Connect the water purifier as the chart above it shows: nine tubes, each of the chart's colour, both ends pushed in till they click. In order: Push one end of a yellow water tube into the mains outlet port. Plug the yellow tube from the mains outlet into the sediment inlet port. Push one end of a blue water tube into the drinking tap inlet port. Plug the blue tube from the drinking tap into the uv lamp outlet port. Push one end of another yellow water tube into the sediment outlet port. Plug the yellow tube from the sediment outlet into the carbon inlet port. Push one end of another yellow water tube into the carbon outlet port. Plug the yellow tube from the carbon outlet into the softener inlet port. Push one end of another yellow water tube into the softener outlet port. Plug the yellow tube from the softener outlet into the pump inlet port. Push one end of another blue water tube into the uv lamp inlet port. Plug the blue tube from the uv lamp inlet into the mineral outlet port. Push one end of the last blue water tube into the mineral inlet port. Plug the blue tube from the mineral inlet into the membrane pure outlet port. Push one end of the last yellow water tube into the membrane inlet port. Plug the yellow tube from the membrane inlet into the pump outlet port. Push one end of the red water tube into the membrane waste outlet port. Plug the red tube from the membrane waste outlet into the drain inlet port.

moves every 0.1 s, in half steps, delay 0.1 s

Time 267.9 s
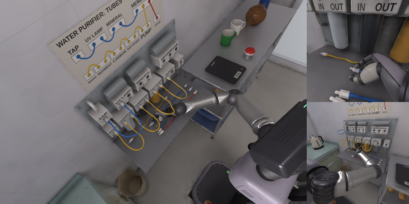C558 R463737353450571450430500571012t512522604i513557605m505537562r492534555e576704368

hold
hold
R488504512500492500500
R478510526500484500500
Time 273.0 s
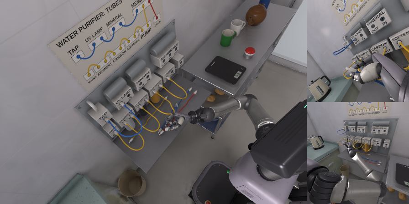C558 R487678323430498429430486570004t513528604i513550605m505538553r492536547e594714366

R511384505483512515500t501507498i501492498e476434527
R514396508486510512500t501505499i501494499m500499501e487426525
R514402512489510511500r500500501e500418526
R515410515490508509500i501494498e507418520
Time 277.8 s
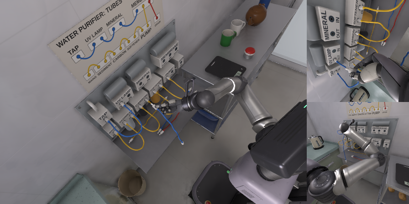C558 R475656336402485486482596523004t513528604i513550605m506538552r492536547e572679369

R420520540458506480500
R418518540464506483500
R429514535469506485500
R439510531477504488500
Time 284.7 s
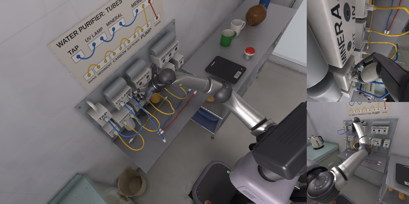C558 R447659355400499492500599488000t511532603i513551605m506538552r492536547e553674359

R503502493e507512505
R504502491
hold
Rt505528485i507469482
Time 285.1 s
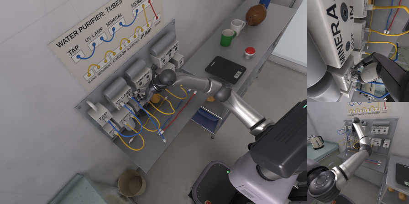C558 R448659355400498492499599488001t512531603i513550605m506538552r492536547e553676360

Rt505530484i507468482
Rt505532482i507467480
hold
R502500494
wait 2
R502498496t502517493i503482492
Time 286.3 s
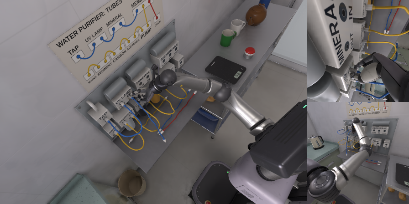C558 R449659354400499492500599488006t513527604i513553606m506538552r492536547e554676360

R604500505496502498500m500497504r500499504e589512550
R624506498493504497500t500494501m500498506r500498505e610512553
R630520479483508493500i499501500m500499506r500499505
R624536463474514489500m500500505r500499504
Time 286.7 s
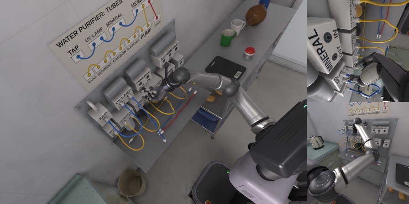C558 R467660355400499495500599485015t513520604i513559606m506536558r492534552e570678369

R604548453465518485500m500501504r500500503e590514524
R584554449459522483500m500500502e574508516
R570556447458522482500m500501502e559504509
R563558448458524480500
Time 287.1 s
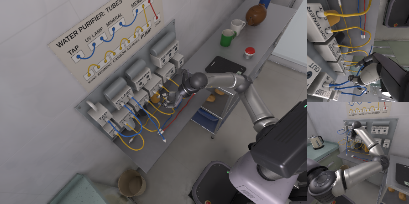C558 R483669348400507505505593465016t512519604i512559606m506536562r492534555e583681372

R558556449458522480500
R558556450458524482500
R553556451458524482500
R546556452458524482500
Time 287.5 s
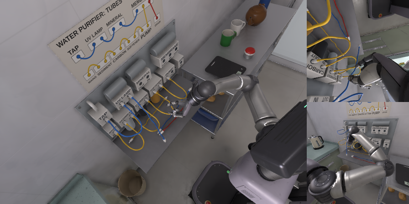C558 R492679341403520516507582443016t513519604i512559606m506537563r492534555e591683373

R536556456458522482500
R525554461458522482500
R514554467458524482500
R504554469458524482500
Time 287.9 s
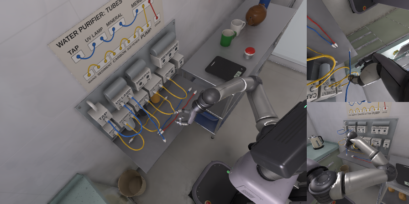C558 R498688335408534522506565424016t512519604i512559606m506537563r492534555e594685373

R497554471458524482500e494524500
R494554472458522482500e492526499
R494554474458522482500e488532497
R494554474458524482500e493530497
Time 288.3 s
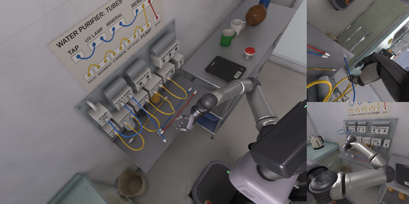C558 R498698331416548524501545411016t512519604i512559606m506537563r492534555e593689373

R493554475458524482500
R491552475459524483500
R491554475459524483500
R488554478459524483500
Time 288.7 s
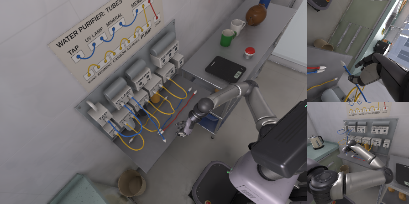C558 R497707327424562522491523403016t513519604i512559606m506537563r492534555e592694372

R482556480458524482500
R473558482458524482500
R459562489458524482500
R448560494461522484500
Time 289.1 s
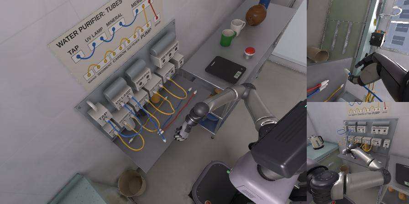C558 R493717324434574515479501402016t513519604i512559606m506537563r492534555e590699371

R458544497472516488500
R475524498
hold
hold
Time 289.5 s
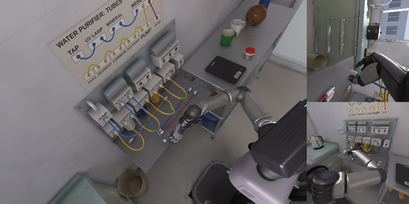C558 R488723324439578510472491404016t513519604i512559606m506537563r492534555e586702370

hold
R480504492499502502500
R459508485
R447512487
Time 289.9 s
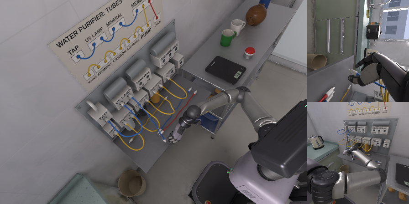C558 R486723323438578510471490405016t513519604i512559606m506537563r492534555e584703370

R449510492
R465506496
Re483512495
hold
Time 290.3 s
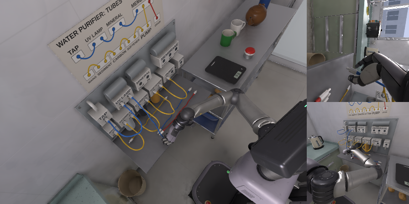C558 R479725322438578510471490405016t513519604i512559606m506537563r492534555e578704368

hold
hold
hold
Rt500505500i500493500
hold
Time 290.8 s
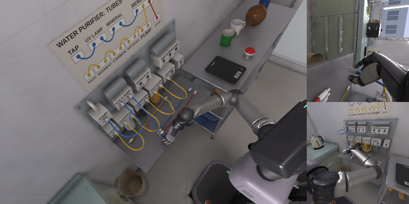C558 R479725322438578510471490405015t513520604i512558606m506537563r492534555e577705368

Rt500505500i501493500
Rt500504500i501493500
Rt500504500i501493500
Rt500504500i501493499
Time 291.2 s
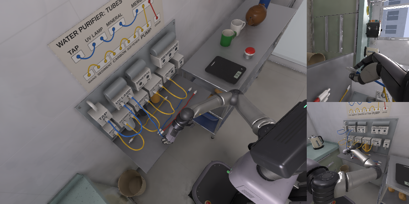C558 R479725322438578510471490405006t513525605i513550606m506537563r492534555e577705368

Rt500503499i501495498
Rt501509497i502491496m500500498r500500499
Rt501515495i502486494m500500497r500500497
hold
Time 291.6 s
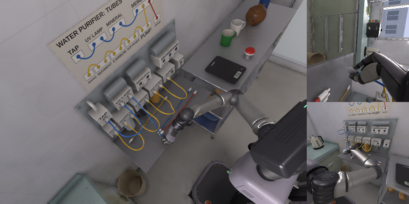C558 R479725322438578510471490405004t513526604i514547605m506537561r492534554e577705368

Ri502486495m500500497
Rr500500498
Rt502514496m500500497r500500498
Rt502515495r500500498
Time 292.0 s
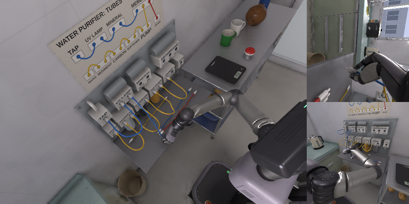C558 R479725322438578510471490405004t512526604i513547606m506537557r492534551e577705368

hold
Rm500500498r500500498
R503494499
R513470499506496502500
R527440503513492505500m500500498r500501499
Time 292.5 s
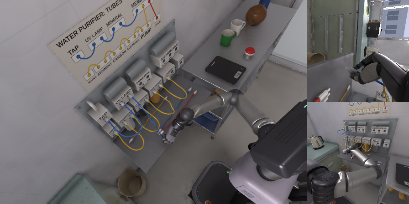C558 R479724322438578510471490405003t512526604i513548606m506537555r492534549e578704368

R540418513522488509500
R551408523530484512500
R556408537535480515500t502514496m500501498r499501499
R559412546539478516500
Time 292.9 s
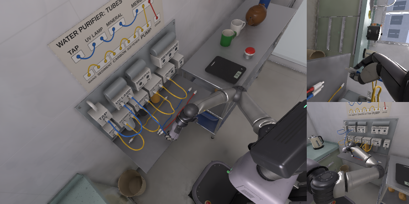C558 R485712325433573515478500402003t512527604i513548606m506537554r492535548e583697371

R559418551541476517500
R556422554542476518500
R551426554542476518500
R545428553543476516500e540476502
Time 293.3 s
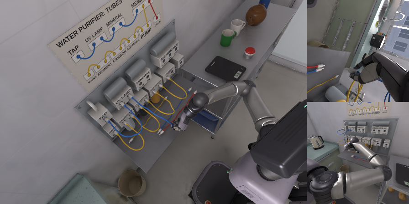C558 R495698334424561521490521403004t512526604i513548606m506538552r491536547e593690373

R534434549541476515500
R521440543541476517500e520478500
R503448538541476517500e513468501
R491454533542478518500
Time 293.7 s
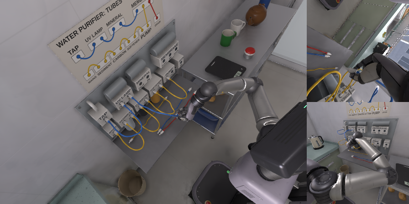C558 R500687342415548523500542409004t512526604i513548606m506538552r491536547e597686373

R478458528542478518500
R471462527542478518500
R468462525542476518500
R467462527542476518500
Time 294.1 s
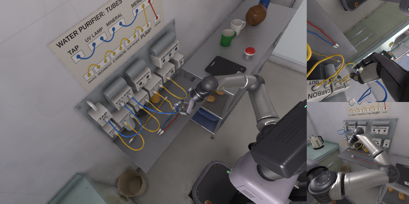C558 R496680347408534521505563422004t512526604i513548606m506538552r491536547e595683373

R466462525542476518500
R466462525542478518500
R466464525542478518500
R466464525542478518500
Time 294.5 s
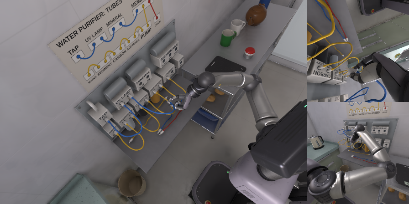C558 R490674351403520515507580440004t512526604i513548606m506538552r491536547e591681373

R467462527542476518500
R465462527542476518500
R461464527542476518500t503514495r500501500
R452464527542476520500
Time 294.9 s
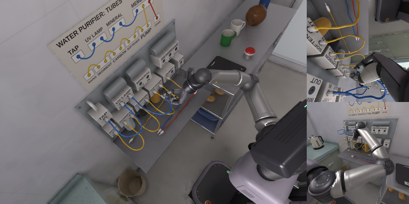C558 R485667356400508505505592462004t512526604i513548606m506538552r491536547e587679373

R439466531542476520500
R427468535540478519500
R424476537531482513500e438496487
R431484536522488509500e441496486
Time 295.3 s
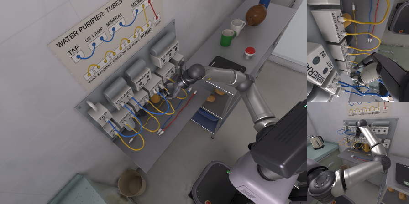C558 R475662361400497492499599484004t513527604i513548606m506538552r491536547e579678371

R452490526e459498489
Re481502494
Rt501514496i503484494
hold
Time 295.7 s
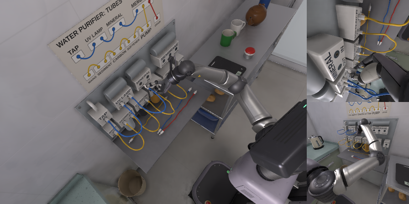C558 R467660365401495487496599491004t513527604i513548606m506538552r491536547e573678370

hold
hold
hold
hold
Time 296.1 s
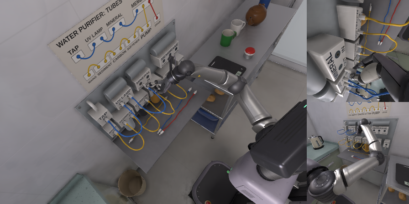C558 R467660365401495487496599491004t511526604i515547606m506538552r491537547e573678370

hold
hold
hold
hold
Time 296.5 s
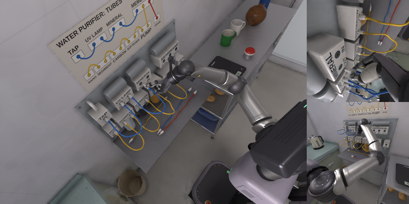C558 R467660365401495488496599491004t511526604i515546606m506538552r491537547e573678370

hold
hold
hold
hold
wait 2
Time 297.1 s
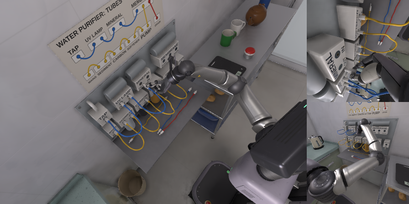C558 R467660365401495488496599491004t511526604i515546606m506538552r491537547e573678370

R497500497
R488504502
R478508506
R474506511
R478502512
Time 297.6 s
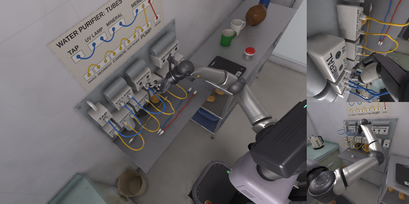C558 R465661366401495487496599491004t511526604i515546606m506538552r491537547e571678369

R485496509
R491492505499500497500
R496490500498502495500
R496490500498502495500
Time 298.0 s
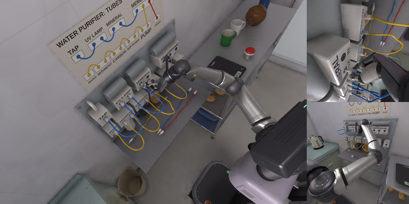C558 R463661368401496487497599490004t511526604i515547606m506538552r491537547e569677368

hold
hold
hold
R492492503500500500500t504519494i502480491m500499501
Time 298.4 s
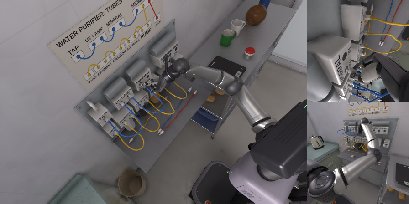C558 R463660368401498488499599489004t511527604i515547606m506538552r491537547e569676368

R488490508t505529487i504470483r500499500
R486490512t506534482i506465477
R486492514
R488492514t507533482i508464477
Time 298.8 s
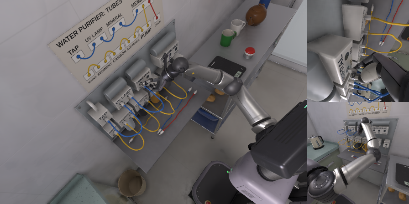C558 R462660369401499488500599489001t510529604i514548606m506537553r491536547e567675367

R489492517r500501500
R487494516
R486494518
R486494518
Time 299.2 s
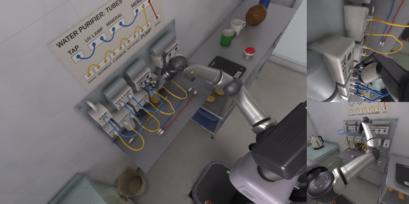C558 R461659370401499487500599489000t508532602i513551607m506537553r491537547e566675366

R487496516
hold
R492496510i509459475
R495498502
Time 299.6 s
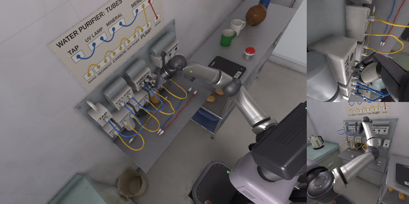C558 R460659370401499487500599489000t508532602i513551607m506537553r491537547e565674366

R502500496
R505502493
R506502492
hold
